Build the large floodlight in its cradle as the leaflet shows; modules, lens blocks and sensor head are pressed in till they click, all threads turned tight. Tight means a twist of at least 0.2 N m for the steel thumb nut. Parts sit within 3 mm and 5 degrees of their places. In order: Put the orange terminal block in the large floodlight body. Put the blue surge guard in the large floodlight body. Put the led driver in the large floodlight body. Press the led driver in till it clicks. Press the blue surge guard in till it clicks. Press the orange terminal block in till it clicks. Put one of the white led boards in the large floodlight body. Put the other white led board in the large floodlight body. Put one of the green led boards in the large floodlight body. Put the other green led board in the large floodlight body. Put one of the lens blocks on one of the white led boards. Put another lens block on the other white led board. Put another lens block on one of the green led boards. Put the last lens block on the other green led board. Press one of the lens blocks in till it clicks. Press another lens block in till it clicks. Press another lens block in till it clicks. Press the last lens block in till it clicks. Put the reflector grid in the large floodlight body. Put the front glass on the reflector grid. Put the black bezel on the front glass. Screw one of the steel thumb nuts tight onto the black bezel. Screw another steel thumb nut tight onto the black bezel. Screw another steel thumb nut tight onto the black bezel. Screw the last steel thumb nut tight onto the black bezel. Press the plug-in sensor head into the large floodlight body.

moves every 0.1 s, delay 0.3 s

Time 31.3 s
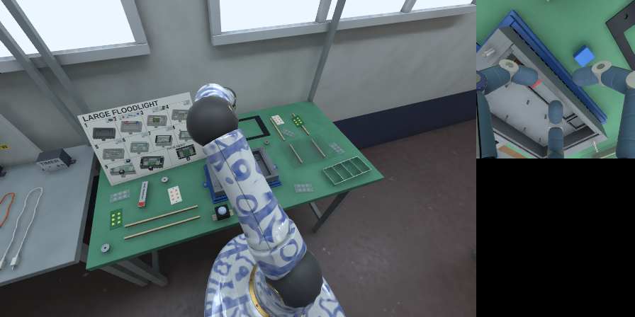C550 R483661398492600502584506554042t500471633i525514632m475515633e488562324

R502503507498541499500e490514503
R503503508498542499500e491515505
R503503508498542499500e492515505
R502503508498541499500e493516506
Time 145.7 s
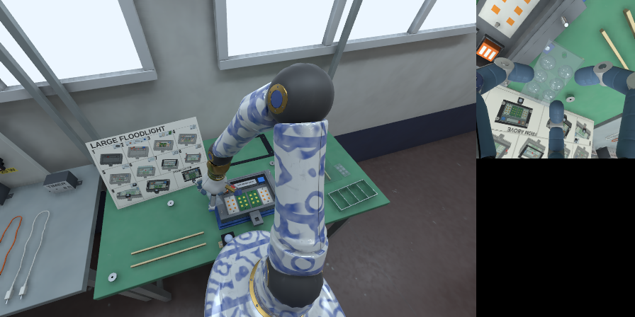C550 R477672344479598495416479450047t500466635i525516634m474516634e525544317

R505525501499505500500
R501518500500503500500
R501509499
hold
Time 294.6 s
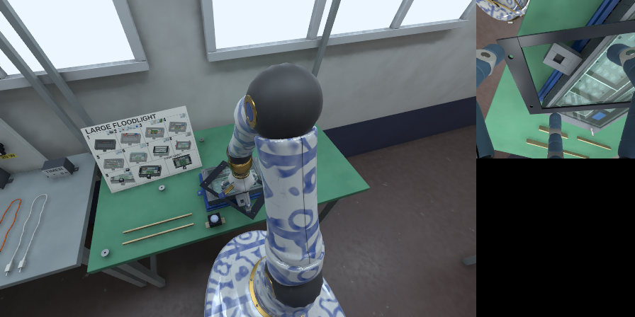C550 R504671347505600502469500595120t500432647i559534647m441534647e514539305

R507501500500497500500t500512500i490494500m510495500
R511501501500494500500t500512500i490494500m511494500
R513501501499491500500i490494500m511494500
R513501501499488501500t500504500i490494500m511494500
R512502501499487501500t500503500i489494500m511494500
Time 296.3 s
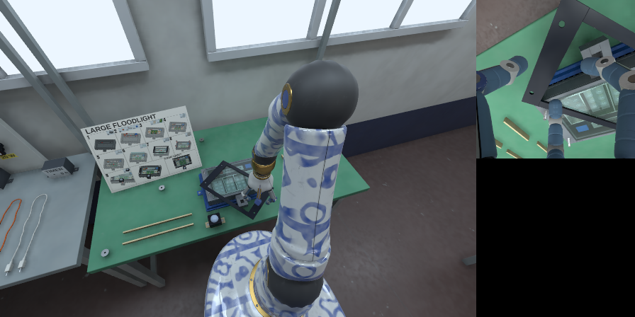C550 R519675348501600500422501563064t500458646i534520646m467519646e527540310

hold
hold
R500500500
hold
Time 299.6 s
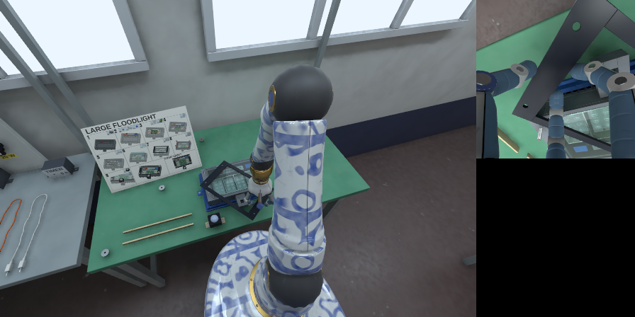C550 R520684348504600497418505557037t500468647i522513646m482512647e524546320

R500496499502500502500t500523490i488487491m513486490
R500496499502500503500
R501496500502500503500
R501495500502500503500
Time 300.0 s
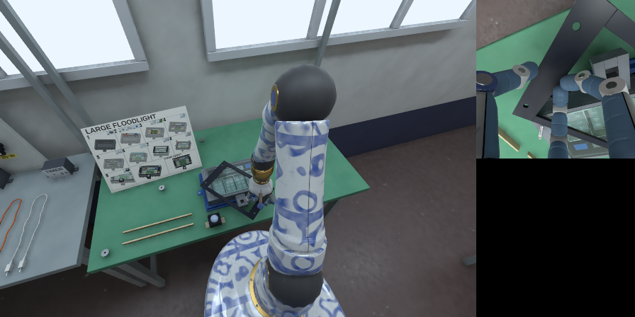C550 R520683348503600498418503557021t500470646i508510641m494510641e525545319

hold
hold
hold
R499502500499500499500
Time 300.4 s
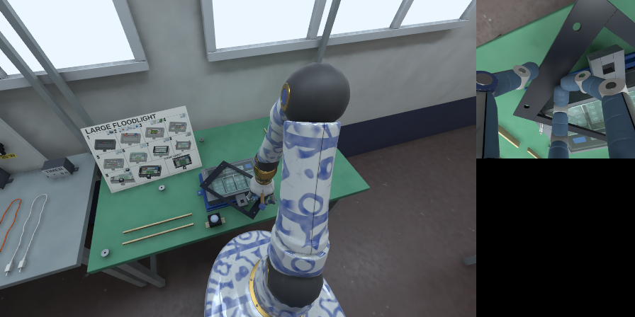C550 R521681348499600501418498557021t500471646i507511642m495511642e528544317

R499504500498499498500
R499504501498499498500
R499504501498500497500
R499503500
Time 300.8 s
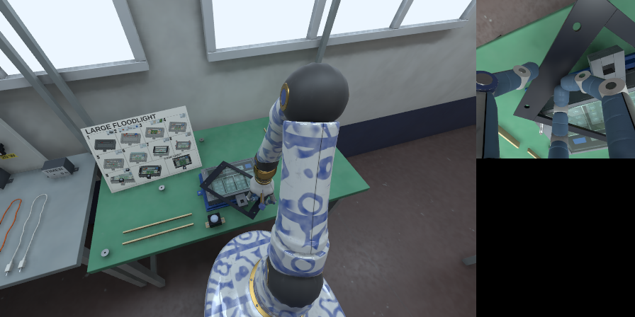C550 R520682348500600500418500557021t500471646i507511642m495511642e528544317

R499502500499500499500
R500500500499500499500
hold
hold
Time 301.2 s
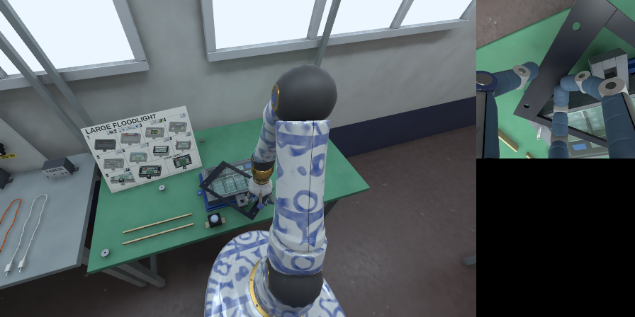C550 R520684348503600498417503556021t500471646i507511641m495511641e525545319

Rt500522491i489487491m512487490
Rt500516494i497492496m504491495
Rt500504499i511500503m488500503
Rt500495500i522506505m476507505
R500500500t500494500i523509505m474508505
Rt500494500i522508504m476509504
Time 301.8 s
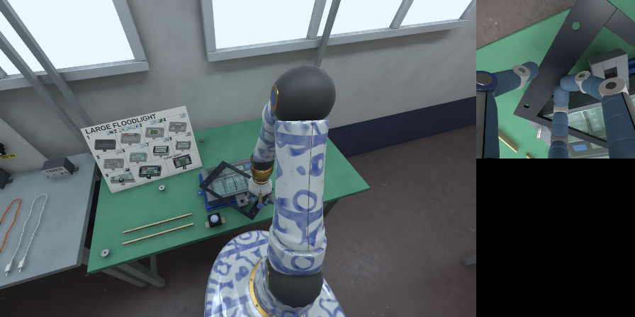C550 R520684348503600498418504556021t500470646i508511641m495511641e525546319

Rt500497500i510504501m488503501
Ri503500500m497500500
Rt500501500i498498500m502498500
hold
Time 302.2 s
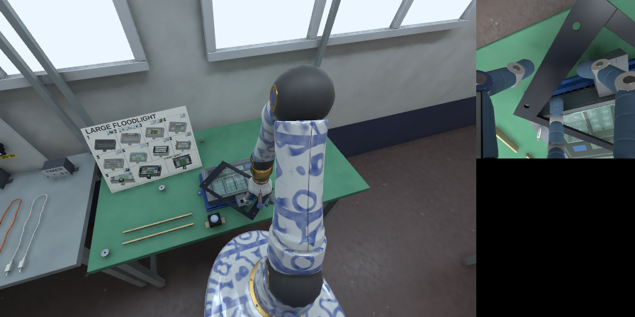C550 R520684348503600497417504556057t500464646i531519647m469519647e524546319

hold
hold
hold
R500501499499500498500
R499502499498500497500
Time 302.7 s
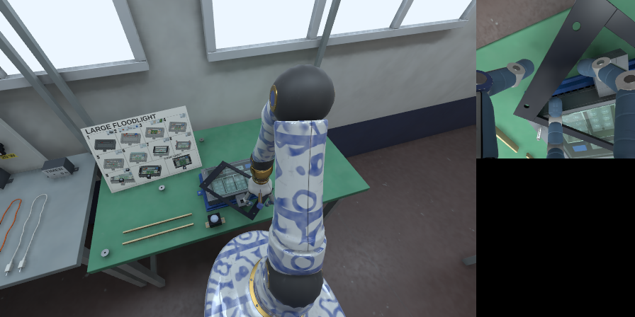C550 R520684348503600497417504556055t500465646i531518647m469518647e524546319

R499502499498500496500
R499502499498500496500
R499502499498500497500
hold
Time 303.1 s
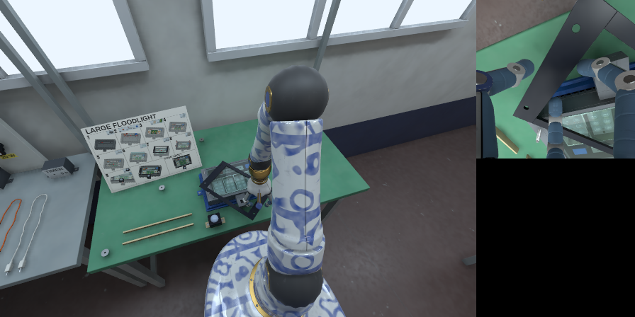C550 R520684348507600495418508556055t500465646i531518647m469518647e523546320

R500500500499500499500
hold
hold
Rt500502500i498499500m503499500
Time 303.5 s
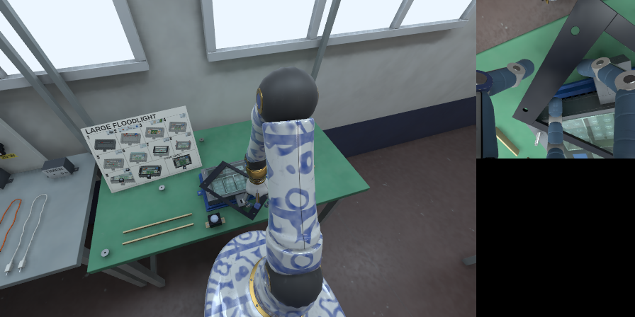C550 R520685347510599493418512556055t500465646i531518647m469518647e519547321

R499499501t500504500i496498500m504498500
Rt500504500i496498500m504498500
Rt500504500i496498500m504497500
Rt500499500i496498500m504497500
Rt500499500i496498500m504498500
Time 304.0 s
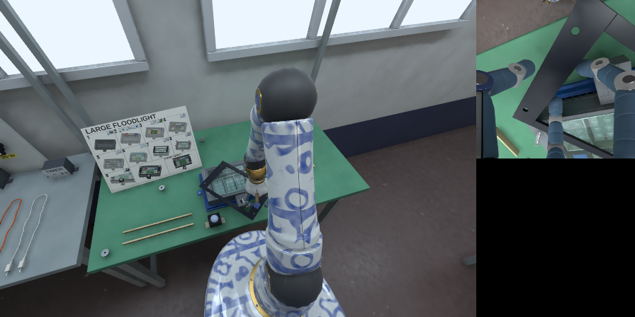C550 R520685347511599493418513556051t500466646i529517647m471517647e519547321

Ri496497500m504498500
Ri496497500m505497500
Ri496497500
Ri495497500m505497500
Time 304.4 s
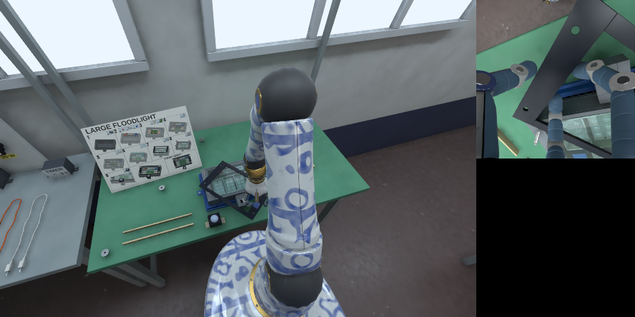C550 R520685347511599493418513556044t500468646i525514647m475514647e519547321

Ri495497500m505497500
Ri495497500m505497500
Ri495497499m505496499
Ri494496499m506496499
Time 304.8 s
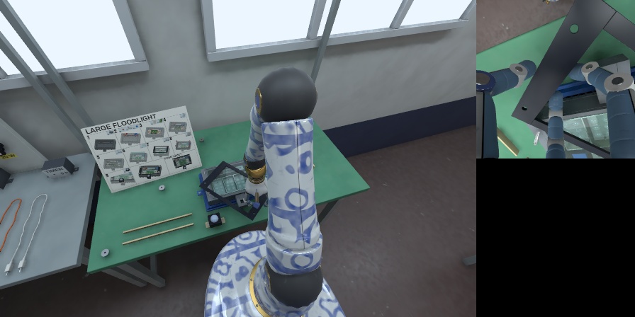C550 R520685347511599493418513556038t500467647i521512647m479512647e519547321

Rm506496499
Rt500501500i495496500
Ri495496499m505496499
Ri494496499m505496499
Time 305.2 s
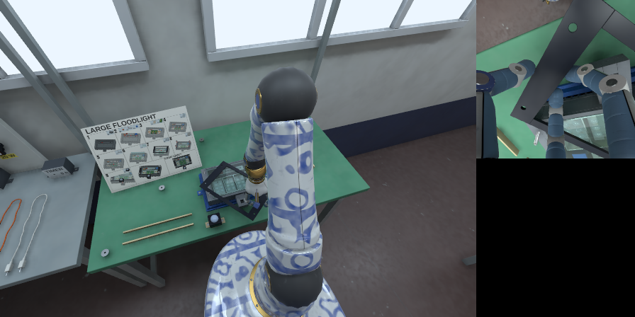C550 R520685347511599493418513556032t500466647i516510647m484510647e519547321

Ri494496499m506496499
Ri494496499m506496499
Rt500502499i494495499m506495499
Ri494495499m506495499
